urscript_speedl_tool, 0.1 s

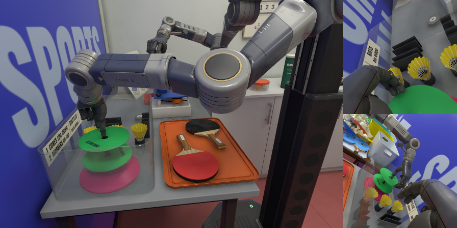R -68 152 935, -19 93 -33, -22 -37 -90, 85, tips 15 -4 124, 23 97 125, 7 96 125, -10 40 66, -22 39 60. L -230 291 562, 0 100 0, 42 0 -91, 48, tips 16 -18 124, 23 -79 126, 6 -82 125, -10 -42 56, -22 -42 51. Base. Camera 435, -1 40 91, 100 3 0

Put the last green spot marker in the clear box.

speedl(in_tool([0.000, 0.000, 0.000, 0.00, 0.00, 0.00]), a=5) # right
rq_move(28) # right
set_thumb([0.000, 0.000, 0.000]) # right
set_index([0.000, 0.000, 0.000]) # right
set_middle([0.000, 0.000, 0.000]) # right
set_ring([0.000, 0.000, 0.000]) # right
set_little([0.000, 0.000, 0.000]) # right
speedl(in_tool([-0.001, 0.010, 0.041, 0.00, 0.00, 0.00]), a=5) # left
rq_move(167) # left
set_thumb([0.000, 0.000, 0.000]) # left
set_index([0.000, 0.000, 0.000]) # left
set_middle([0.000, 0.000, 0.000]) # left
set_ring([0.000, 0.000, 0.000]) # left
set_little([0.000, 0.000, 0.000]) # left
set_base([0.000, 0.000, 0.00])
